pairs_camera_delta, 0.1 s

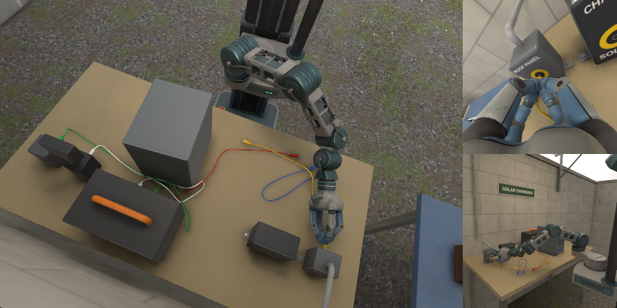R 309 279 852, -6 100 -5, -9 5 100, 2, tips 0 -8 160, 10 0 161, 0 13 156, -15 0 156. Base. Camera 922, 9 -42 -90

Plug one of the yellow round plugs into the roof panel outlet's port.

position x=+0 y=+1 z=+0 grip=-2 thumb thumb_x=+0 thumb_y=+14 thumb_z=-8 index index_x=-21 index_y=+0 index_z=-12 middle middle_x=+0 middle_y=-10 middle_z=-5 ring ring_x=+10 ring_y=+0 ring_z=-5 | base forward=+0 left=+0 turn_left=+0.0
